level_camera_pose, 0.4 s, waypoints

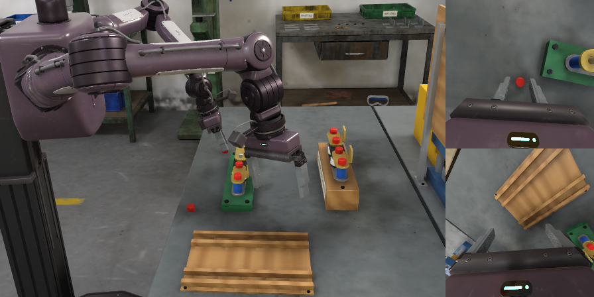R 98 501 905, 17 99 -3, -74 15 66, 110. L -22 655 1477, 34 94 1, 3 0 -100, 41. Base. Camera 684, -2 41 91, 100 4 0
R525625476517599497426515566110 L494664619534594501503500400041 B500500500

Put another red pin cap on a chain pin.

L494666619534594501502500400041 B500501500
